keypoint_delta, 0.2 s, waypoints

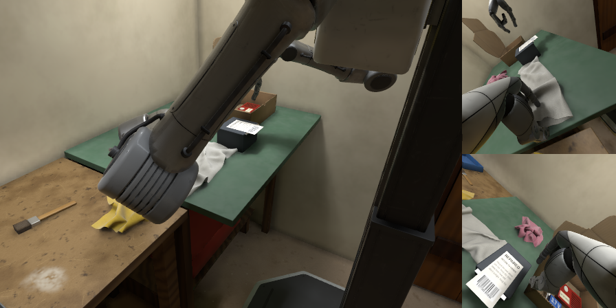R 69 378 1083, 1 100 0, -94 1 33, 17, tips 15 28 134, 17 74 136, 7 47 80, -11 43 71. L -150 533 747, 0 100 0, -41 0 -91, 30, tips 13 -19 134, 16 -83 136, 7 -47 80, -11 -43 71. Base. Camera 1350, 1 50 87, 100 -3 0

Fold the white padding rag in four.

R500500500496500502504500499t500500500i500500500m500500500r500500500 L504501507498500496501501504t500500500i500498500m500500500r500500499 B500500500
